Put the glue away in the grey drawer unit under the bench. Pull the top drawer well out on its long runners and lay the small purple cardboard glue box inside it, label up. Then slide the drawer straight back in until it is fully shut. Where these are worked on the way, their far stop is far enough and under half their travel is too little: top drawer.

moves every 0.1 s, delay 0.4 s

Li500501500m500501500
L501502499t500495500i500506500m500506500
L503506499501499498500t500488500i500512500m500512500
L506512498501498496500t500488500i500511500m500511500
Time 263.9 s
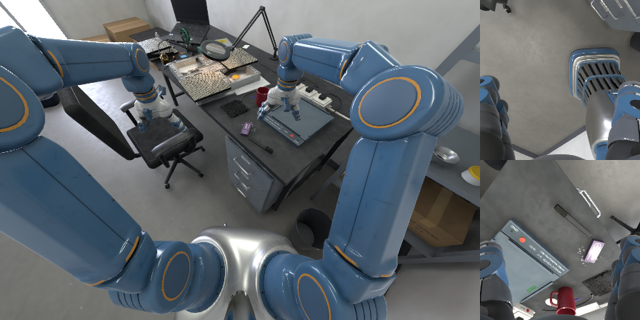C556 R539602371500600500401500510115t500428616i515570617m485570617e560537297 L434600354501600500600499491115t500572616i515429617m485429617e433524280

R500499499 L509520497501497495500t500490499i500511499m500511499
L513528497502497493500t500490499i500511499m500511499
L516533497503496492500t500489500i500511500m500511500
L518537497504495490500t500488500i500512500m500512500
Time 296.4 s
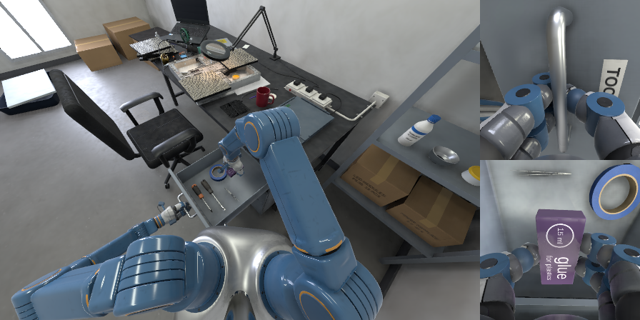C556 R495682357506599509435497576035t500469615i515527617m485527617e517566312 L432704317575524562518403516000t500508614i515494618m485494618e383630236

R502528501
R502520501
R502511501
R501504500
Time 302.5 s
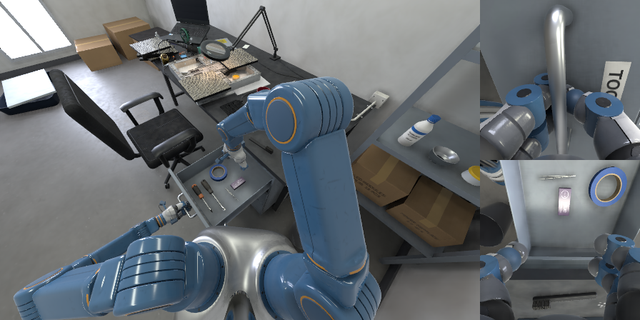C556 R498647349506599509438497578065t500455616i515543617m485543618e526540297 L433704318575524562518403516000t500506613i515497617m484497617e383630237

L520497516
L521497517
L521496517
L521496518t500493495m501511493
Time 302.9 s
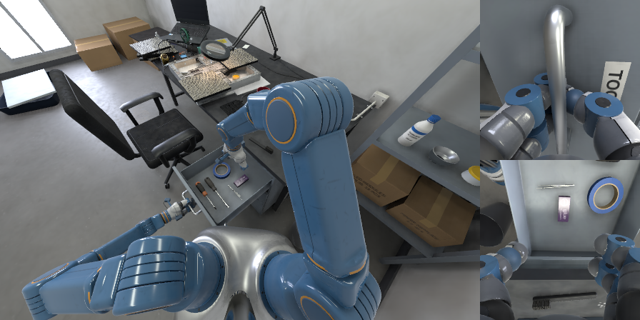C556 R498647349506599509438497578065t500455616i515543617m485543618e526540297 L440704323575524562518403516000t500506613i515497617m484497617e384633241

L521496518
L522496518
L522496517m501512492
L522496518
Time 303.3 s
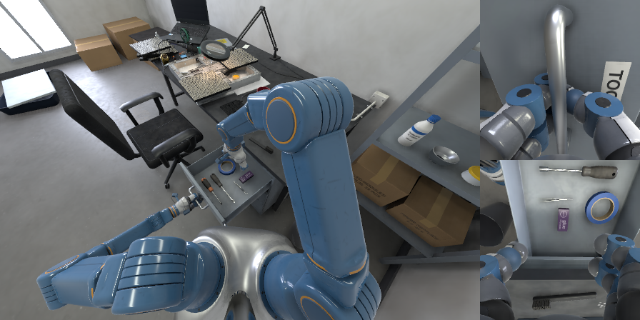C556 R498647349506599509438497578065t500455616i515543617m485543618e526540297 L448704330575524562518403516000t500506613i515497617m484497617e386637246

L522496519
L522496519
L521496518m502512492
L520496517
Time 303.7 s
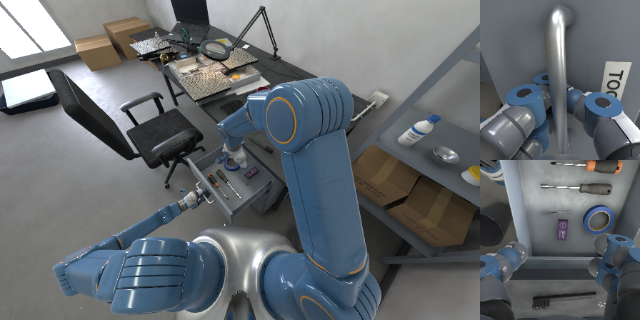C556 R498647349506599509438497578065t500455616i515543617m485543618e526540297 L456704336575524562518403516000t500506613i515497617m484496617e388640251

L520496517
L521496518
L522496518
L522497517
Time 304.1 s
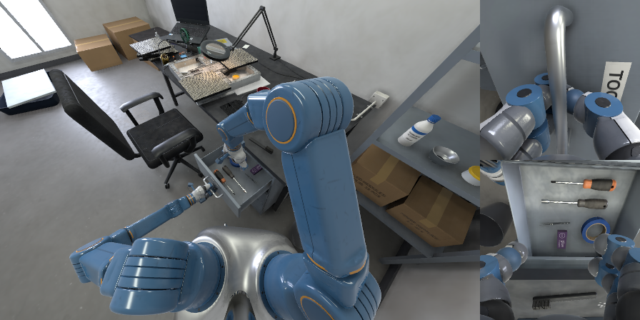C556 R498647349506599509438497578065t500455616i515543617m485543618e526540297 L465704344575524562518403515000t500506613i515497617m484497617e391645258

L522497517
L522497517i498512492
L522497517
L522497517
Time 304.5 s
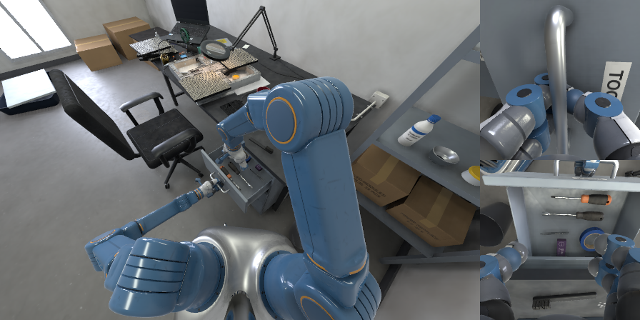C556 R498647349506599509438497578065t500455616i515543617m485543618e526540297 L475704352575524562518403515000t500506612i516497617m484497617e397650266

L523497517t500489495i498515490m502515490
L522497517
L521497517i498515489
L520497516t500489493i498517488m502517488
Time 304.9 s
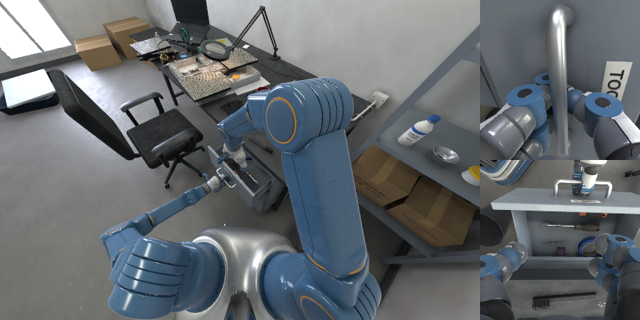C556 R498647349506599509438497578065t500455616i515543617m485543618e526540297 L483704358575524562518403515000t500506613i516497617m485497617e401652272

L519497516
L518497515
L517497513
L515497511
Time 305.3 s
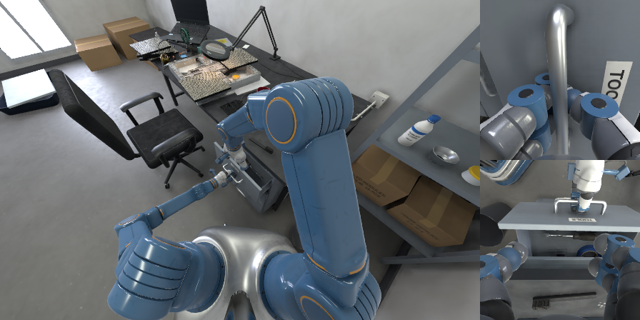C556 R498647349506599509438497578065t500455616i515543617m485543618e525540297 L493704367575524562518403515000t500504614i516496618m485496618e409656281

L513497510
L511497508
L508497506
L506497504
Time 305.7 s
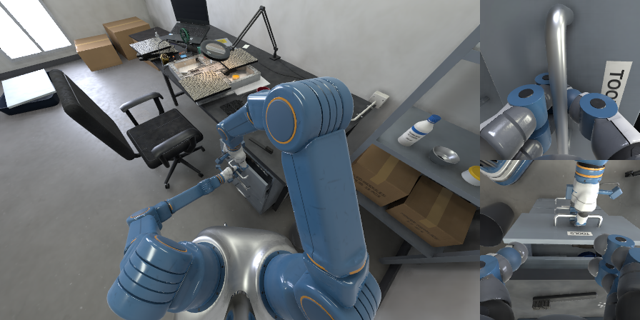C556 R498647349506599509438497578065t500455616i515543617m485543618e525540297 L500704373575524562518403515000t500504614i516496618m485496618e415657287

L504497502
hold
hold
hold
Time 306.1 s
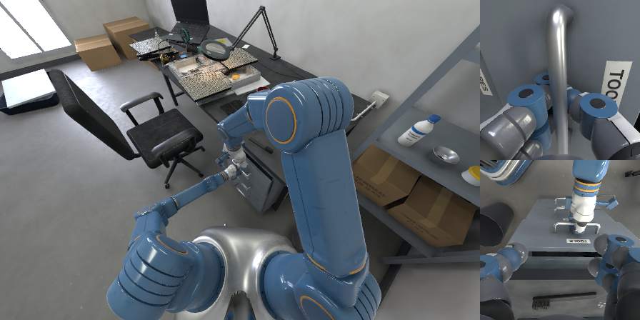C556 R498647349506599509438497578065t500455616i515543617m485543618e525540297 L504704376575524562518403515000t500504614i516496618m485496618e418657290

L502497501
L503497502
L504497503
L504497503
L503497502
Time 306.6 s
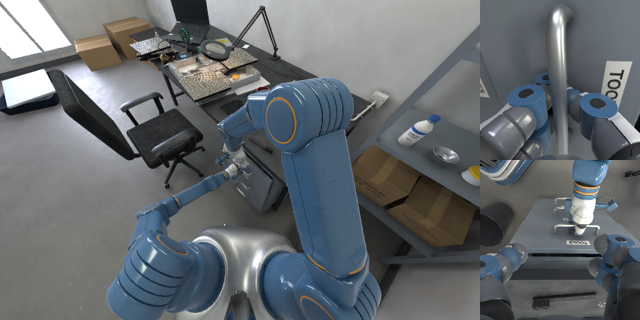C556 R498647349506599509438497578065t500455616i515543617m485543618e525540297 L505704377575523562518403515000t500504614i516496618m485496618e419657290

L503497502i497517488m503517488
hold
hold
Lt500495496i498509494m502509494
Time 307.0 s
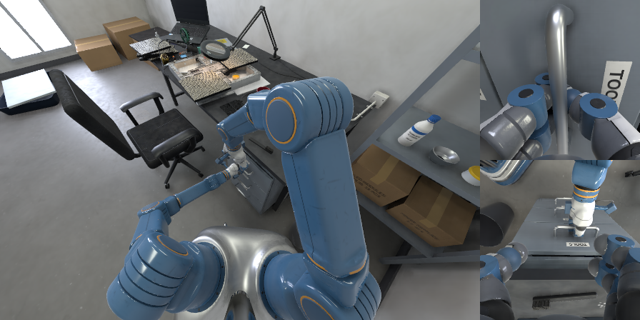C556 R498647349506599509438497578065t500455616i515543617m485543618e526540297 L506704378575523562518403515000t500504614i516496618m485496618e420658291

L502496501t500499500i501500500m499500500
L501496500t500501500i500499500m500499500
L500496500t500502500i500499500m500499500
L500496499t500503500i499499500m501499500
L499496499t500504501i499499501m501499501
L498497498t500513502i499494500m501494500
L497497498t500517502i499487494m500488494
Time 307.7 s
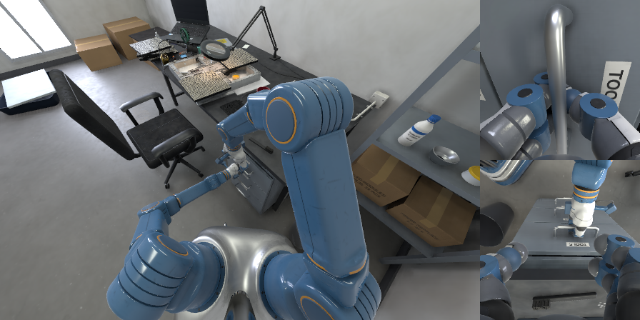C556 R498647349506599509438497578065t500455616i515543617m485543618e525540297 L506704378575524562518403516000t500504614i516494619m484493619e420657291

L497500498t500524501i499478493m500478493
L497501498t500530498i500475495m500475496
L498501498t500531497i500476501m500478501
L499501498t500531496i500480503m500480503
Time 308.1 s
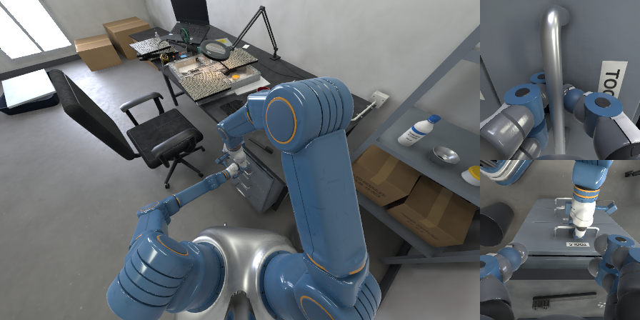C556 R498647349506599509438497578065t500455616i515543617m485543618e525540297 L506703378575523562518403515000t500509614i516491620m485490620e419657291

L499501498t500530495i500481503m500481502
L498500498t500529495i500481501m500480501
L496500497t500526495i500482500m500481500
L493499495t500513500i500487500
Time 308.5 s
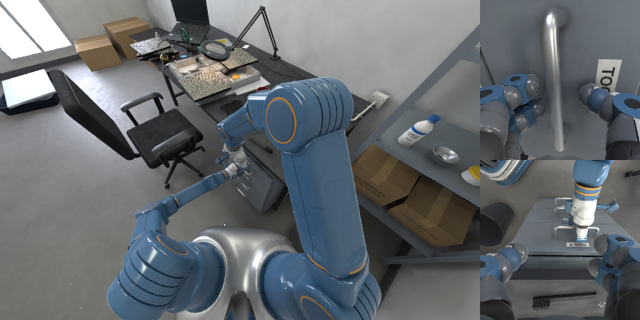C556 R498647349506599509438497578065t500455616i515543617m485543618e525540297 L505703377575524562518403515042t500535613i515470614m485470615e418657290

L489496490t500502504
L485494486t500495505
L482493484t500492504
L479493484
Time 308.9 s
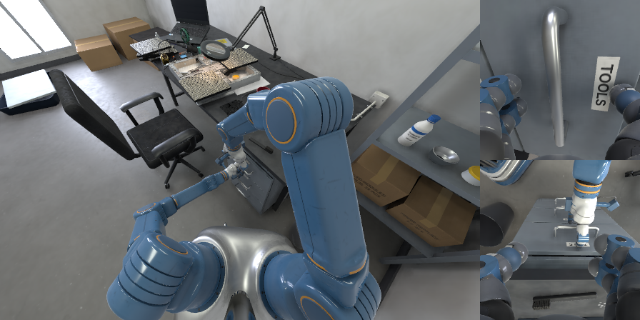C556 R498647349506599509438497578065t500455616i515543617m485543618e525540297 L504703376575524562518403516095t500565611i515447617m485447618e416656289

L479491484
L480490483t500498501
L481490484
L481490485
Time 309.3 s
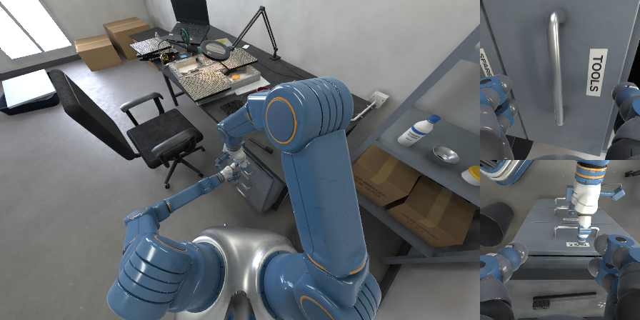C556 R498647349506599509438497578065t500455616i515543617m485543618e525540297 L497700370575524562518403516098t500563615i515442617m485442617e408654282

L482490485
L483491485
L484491487
L486492489
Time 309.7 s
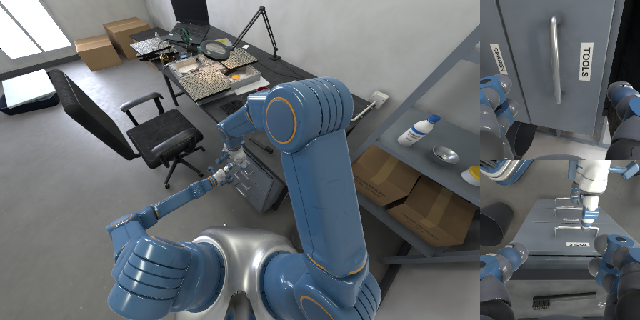C556 R498647349506599509438497578065t500455616i515543617m485543618e525540297 L488696363575524562518403516096t500560616i515442617m485442617e399649275

L490494493
L494496496
hold
hold
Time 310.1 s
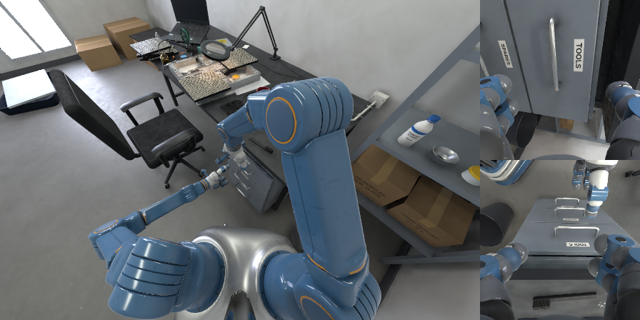C556 R498647349506599509438497578065t500455616i515543617m485543618e525540297 L480692357575524562518403516096t500560616i515442617m485442617e393645269

L500500499
hold
hold
hold
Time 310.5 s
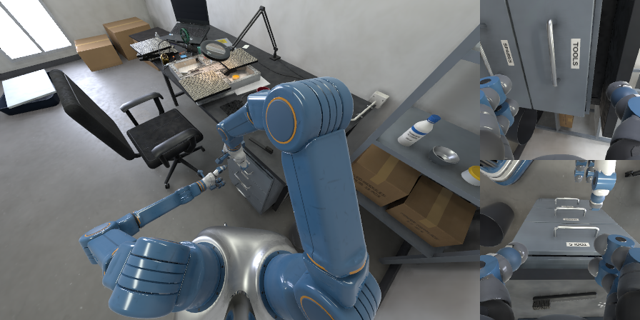C556 R498647349506599509438497578065t500455616i515543617m485543618e525540297 L478691355575524562518403516096t500560616i515442617m485442617e392643268

hold
hold
hold
hold
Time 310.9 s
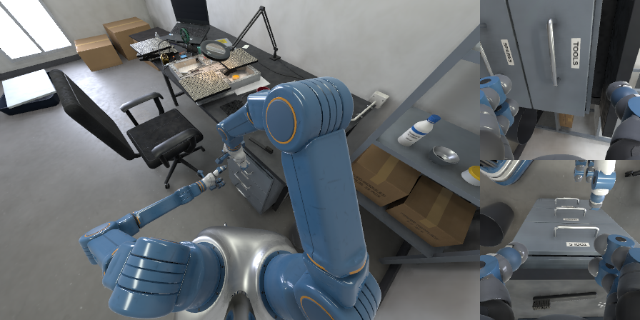C556 R498647349506599509438497578065t500455616i515543617m485543618e525540297 L478691355575524562518403516096t500560616i515442617m485442617e392643268

hold
hold
hold
hold
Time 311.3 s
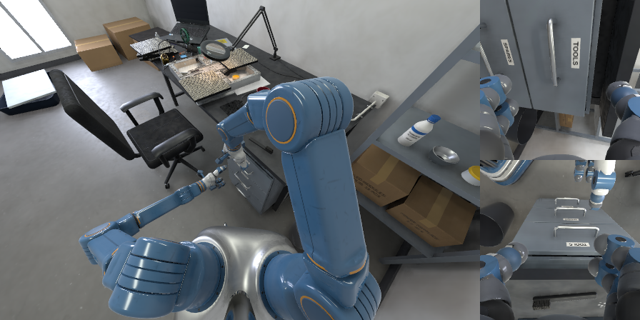C556 R498647349506599509438497578065t500455616i515543617m485543618e525540297 L478691355575524562518403516096t500560616i515442617m485442617e392643268

done
